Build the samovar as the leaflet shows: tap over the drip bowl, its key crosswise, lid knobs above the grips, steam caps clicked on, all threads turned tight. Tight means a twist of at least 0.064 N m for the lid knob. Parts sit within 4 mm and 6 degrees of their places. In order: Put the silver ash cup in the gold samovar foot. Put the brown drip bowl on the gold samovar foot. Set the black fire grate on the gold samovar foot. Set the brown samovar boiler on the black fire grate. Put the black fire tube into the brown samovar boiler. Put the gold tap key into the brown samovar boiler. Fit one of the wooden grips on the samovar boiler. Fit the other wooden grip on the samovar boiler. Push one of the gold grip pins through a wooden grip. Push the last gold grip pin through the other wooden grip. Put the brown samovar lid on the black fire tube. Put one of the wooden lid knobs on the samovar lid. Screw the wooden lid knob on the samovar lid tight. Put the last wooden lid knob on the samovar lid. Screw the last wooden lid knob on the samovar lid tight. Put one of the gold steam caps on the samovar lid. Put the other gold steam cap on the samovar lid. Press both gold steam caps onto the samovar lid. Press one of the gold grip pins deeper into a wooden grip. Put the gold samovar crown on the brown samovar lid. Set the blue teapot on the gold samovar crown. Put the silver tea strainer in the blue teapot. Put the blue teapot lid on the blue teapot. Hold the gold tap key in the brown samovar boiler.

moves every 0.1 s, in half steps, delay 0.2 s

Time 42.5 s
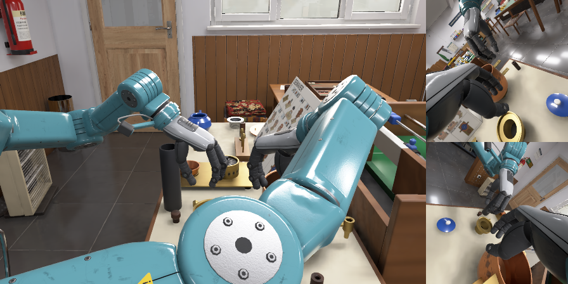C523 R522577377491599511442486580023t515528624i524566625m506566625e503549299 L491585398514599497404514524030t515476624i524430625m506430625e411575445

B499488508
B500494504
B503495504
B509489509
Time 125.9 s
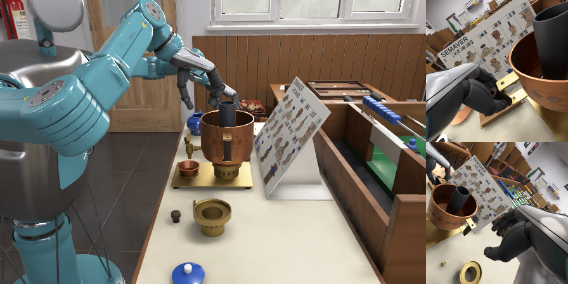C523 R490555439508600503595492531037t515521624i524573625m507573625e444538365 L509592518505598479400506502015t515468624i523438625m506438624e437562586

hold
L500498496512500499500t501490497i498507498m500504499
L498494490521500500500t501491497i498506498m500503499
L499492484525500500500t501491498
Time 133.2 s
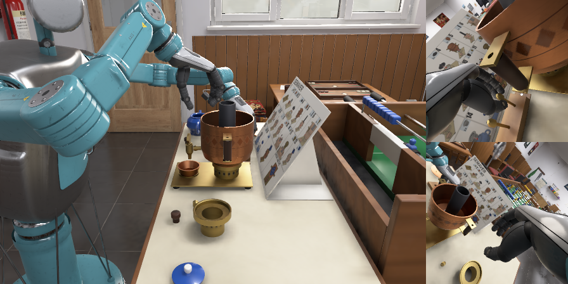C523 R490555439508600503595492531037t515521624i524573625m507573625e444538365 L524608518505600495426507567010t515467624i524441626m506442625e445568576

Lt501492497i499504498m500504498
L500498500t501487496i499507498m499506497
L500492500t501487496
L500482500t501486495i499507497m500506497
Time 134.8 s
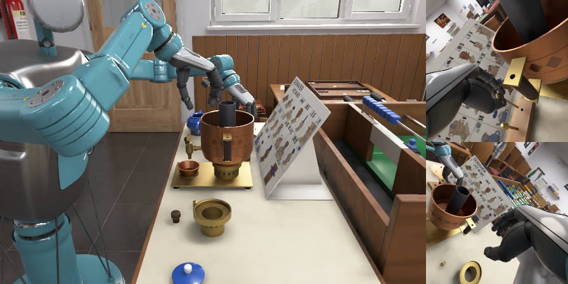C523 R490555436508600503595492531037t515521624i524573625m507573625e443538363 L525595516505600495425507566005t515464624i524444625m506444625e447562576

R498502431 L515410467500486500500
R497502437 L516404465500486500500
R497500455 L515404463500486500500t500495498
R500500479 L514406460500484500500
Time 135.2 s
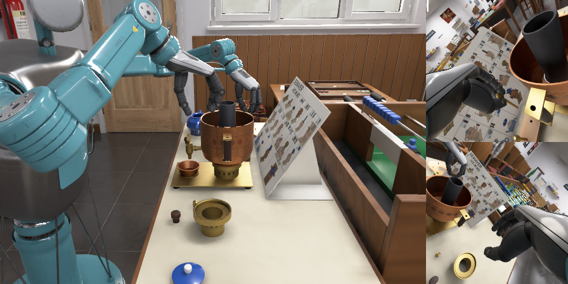C523 R490555424508600504595492531037t515521624i524573625m507573625e435541354 L527579511506600495420507559006t515465624i524443626m507444625e453553569

R500500496 L513408455500484500500
L510412447498486499500t501492498
L506424433499486497500t501491498i498505498m499503499e518444440
Re496494498 L499440420501486498500t501490498e514448435
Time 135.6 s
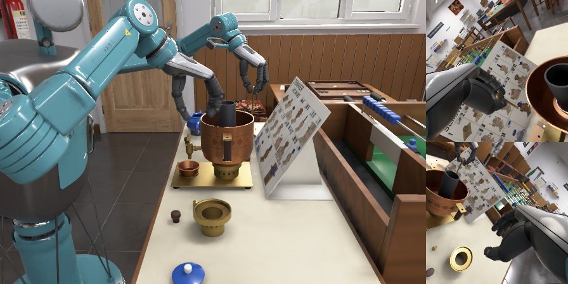C523 R490555420508600503595492531037t515521624i524573625m507573625e433541352 L530557500506600495413507549006t515465624i524444625m507444625e458542558

L489462410500486500500
L475486405500484500500t501492498i499505498
L463504408498484499500t501494498
L450506410499486497500t500495498i499504498m500502499
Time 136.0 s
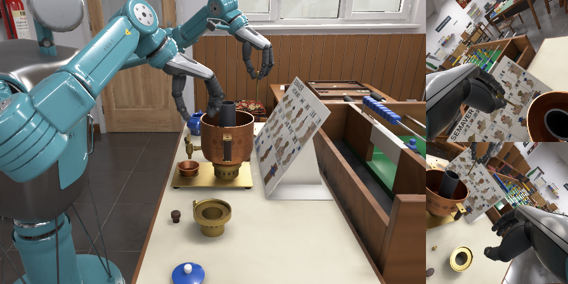C523 R489555420508600503595492531037t515521624i524573625m507573625e433541352 L528548482506600496408507539006t515464624i523443625m506444625e461533544

L439500418499486497500t500496499i499504499
L431492425500486500500m501501500
L432502437499486502500t501494498m500502499e498484470
L436524450499486502500e500494479
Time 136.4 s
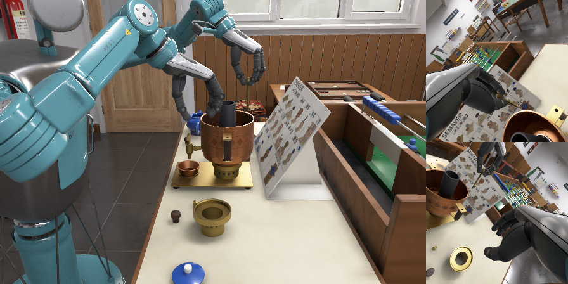C523 R490555420508600503595492531037t515521624i524573625m507573625e433541352 L518549466508600496405509530006t515465624i523443625m506444625e462532536

L453542468500488500500t501495498m500501499
L478552486500492500500
L494544494t500494498m500502499
L500522500t501492498i499505498m500503499
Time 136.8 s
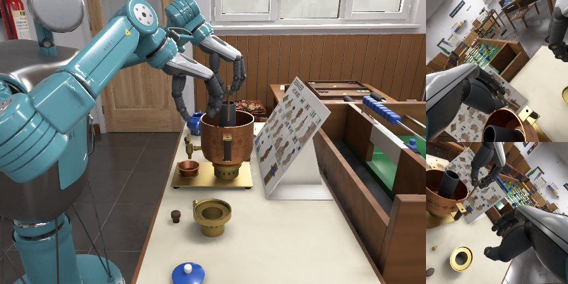C523 R489555420508600503595492531037t515521624i524573625m507573625e433541352 L506554457508600497403509521006t515465624i523443626m506444625e462533532

Lt501491498i499506498
hold
hold
L505502498498500499500t501493498i499505498
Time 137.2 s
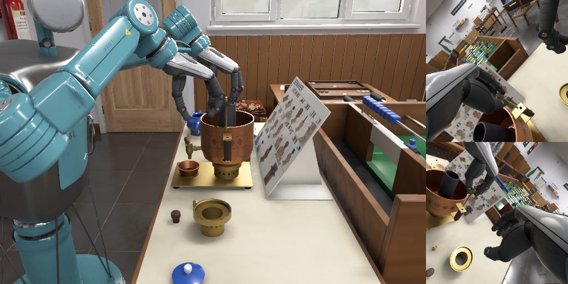C523 R489555420508600503595492531037t515521624i524573625m507573625e433541352 L506559457508600497402508521006t515464624i524443625m506444625e462534533

L506502497t501494498i499504498m500502499
L506502497t500495499
Lt500496499i499504499m500501500
L500500500t500495499
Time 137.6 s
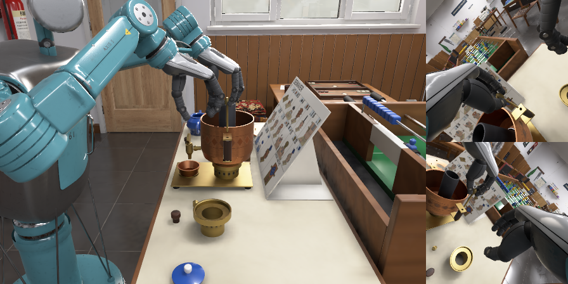C523 R490555420508600503595492531037t515521624i524573625m507573625e433541352 L507559457508600496403509520006t515464624i524443625m506444625e463535533

Lt501494498
Lt501495498
Lt501496499i499503499
L498504499t501498499
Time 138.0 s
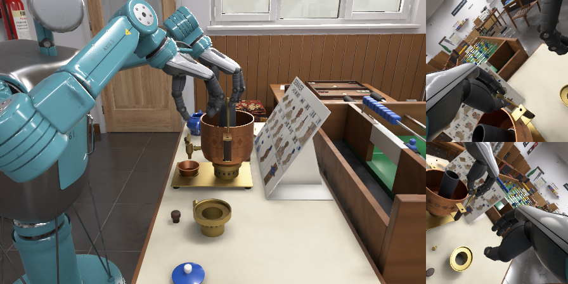C523 R490555420508600503595492531037t515521624i524573625m507573625e433541352 L507559457508600496403509521006t515465624i524443626m506443626e463535533

L498514499504500502500t501496499
L498518499
L499514497t500495498i499504498
L500510500t500494498
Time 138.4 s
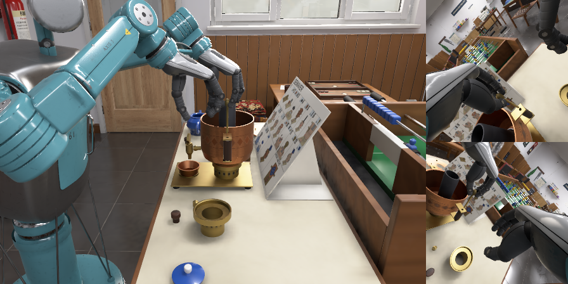C523 R490555420508600503595492531037t515521624i524573625m507573625e433541352 L506561456507600497402508521007t515465624i524443626m506444625e463536532

L500510500m500502499
L500510500t501492498i499505499m500503499
L500510500t502490497i499506498m500504498
Lt502489497
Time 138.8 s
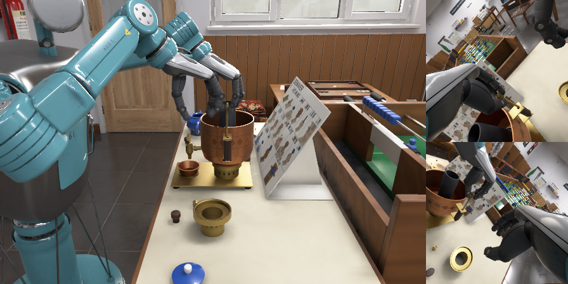C523 R490555420508600503595492531037t515521624i524573625m507573625e433541352 L506563456508600497402508521006t515465624i523443625m506444625e463537532

Lt501490497
L500508500
Lt501491497
hold
L502506501
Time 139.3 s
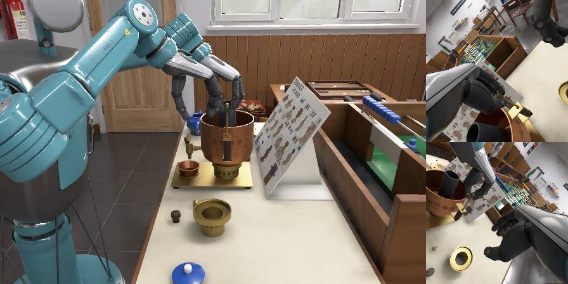C523 R489555420508600503595492531037t515521624i524573625m507573625e433541352 L506564456508600497403508521005t515464624i524444625m506444625e463537532

L502502501
L500492500
L500476500
L500470500
hold
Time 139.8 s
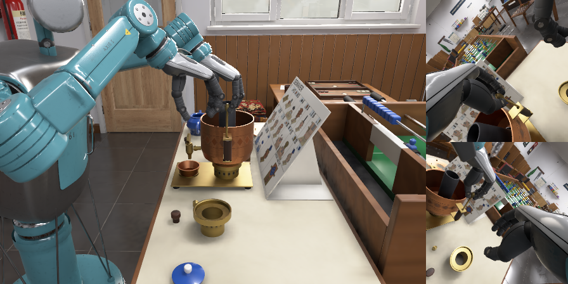C523 R490555420508600503595492531037t515521624i524573625m507573625e433541352 L506562456507600497402508521005t515464624i524444625m506444625e463536532

L500496500
hold
hold
L500506500501498498500
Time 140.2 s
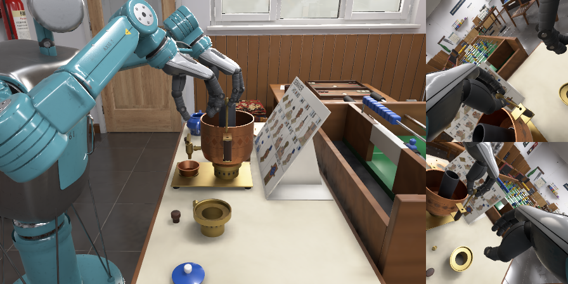C523 R490555420508600503595492531037t515521624i524573625m507573625e433541352 L506559456507600497402508521005t515464624i524444625m506444625e463535532

L500514500505498496500
L499516497
L498514499
L500512500
L502510501
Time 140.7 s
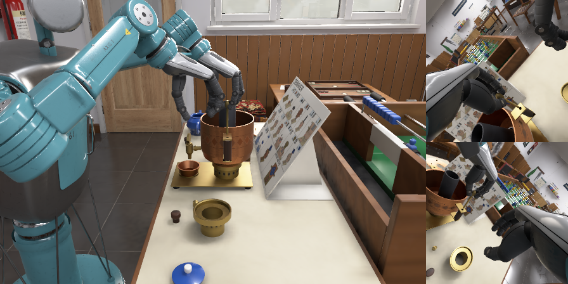C523 R490555420508600503595492531037t515521624i524573625m507573625e433541352 L506562456509600499402509520005t515464624i524444625m506444625e463536531

L500508500
L500508500
hold
hold
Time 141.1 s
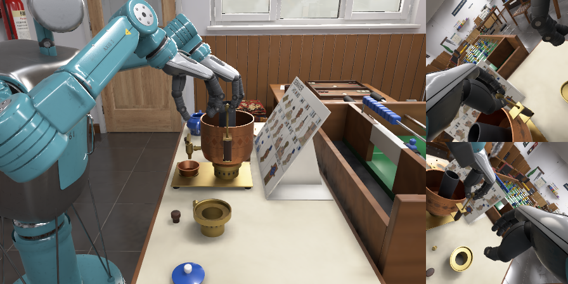C523 R490555420508600503595492531037t515521624i524573625m507573625e433541352 L506564456509600499402509520005t515464624i524444625m506444625e463537531

hold
L500508500t502490497i499506498e499500506
L500516500e499502506
L500522500
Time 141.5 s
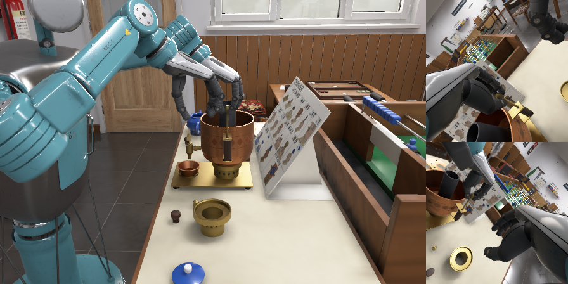C523 R489555420508600503595492531037t515521624i524573625m507573625e433541352 L506565456509600499402509520005t515464624i524444625m506444625e463537532

L498526499
L500530500
L500530500
L500530500
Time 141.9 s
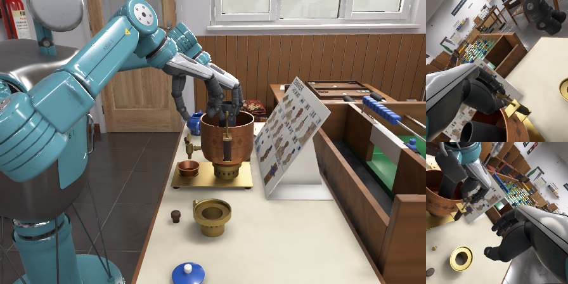C523 R490555420508600503595492531037t515521624i524573625m507573625e433541352 L506570456509600499402509520005t515464624i524444625m506444625e463540532

L498532499
L500530500
L500526500
L500522500
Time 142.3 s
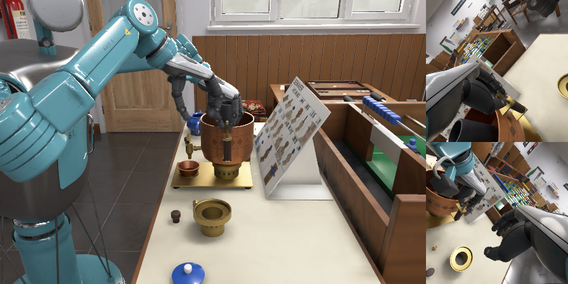C523 R490555420508600503595492531037t515521624i524573625m507573625e433541352 L506577456509600499402509520005t515464624i524444625m506444625e464543533

L500516500
L500512500
L500510500t502491498
hold
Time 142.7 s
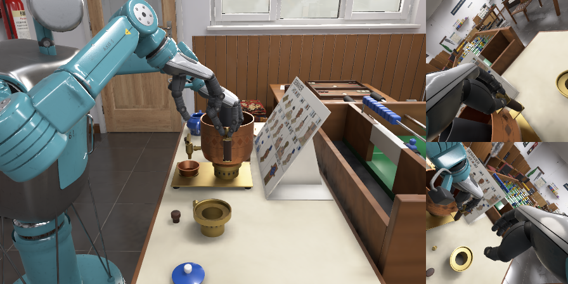C523 R490555420508600503595492531037t515521624i524573625m507573625e433541352 L506581456509600499402509520005t515464624i524444625m506444625e464546533

hold
Lt501492498m500503499
Lt501493498i498505498m500502499
Lt501495499i499504499
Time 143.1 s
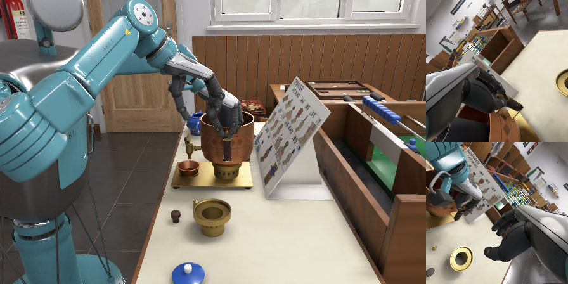C523 R490555420508600503595492531037t515521624i524573625m507573625e433541352 L506581456509600499402509520006t515465624i524444625m506444625e464546533

Lt500498500i500501500m500501500
Lt500501500i501500500m500499500
Li500499500
Lt500502500i500498500m500498500
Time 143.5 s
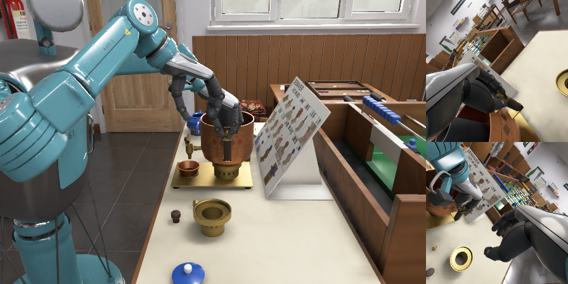C523 R490555420508600503595492531037t515521624i524573625m507573625e433541352 L506581456509600499402509520007t515466625i525443626m506443625e464546533

Lt500502500i500497500m500497500
Lt500505500i500494500m500493500
hold
Lt500502500
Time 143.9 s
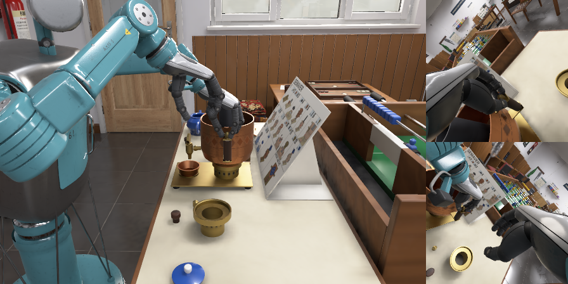C523 R490555420508600503595492531037t515521624i524573625m507573625e433541352 L506581456509600499402509520014t515468625i525440625m506440625e464546533

Li499499500
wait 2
L500496500
L500476500
L502452501e498470499
